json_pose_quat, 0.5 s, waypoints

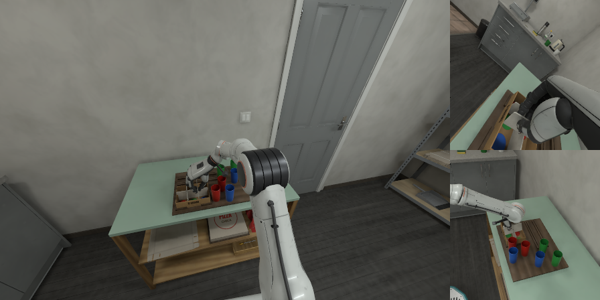R 651 223 123, 10 10 -99, -10 99 9, 0, tips 21 56 176, 33 75 177, 8 76 177, -14 61 80, -31 60 73. Camera 31 146 770, 84 -11 -54, -13 -99 0
{"arm": {"position": [0.651, 0.223, 0.123], "rotation": [0.050, -0.047, 0.997, 0.047], "gripper": 0.000, "thumb": [0.021, 0.056, 0.176], "index": [0.033, 0.075, 0.177], "middle": [0.008, 0.076, 0.177], "ring": [-0.014, 0.061, 0.080], "little": [-0.031, 0.060, 0.073]}}

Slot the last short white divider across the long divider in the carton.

{"arm": {"position": [0.657, 0.223, 0.112], "rotation": [-0.004, -0.043, 0.998, 0.043], "thumb": [0.022, 0.070, 0.170], "index": [0.031, 0.067, 0.175], "middle": [0.008, 0.070, 0.175], "little": [-0.031, 0.059, 0.073]}}
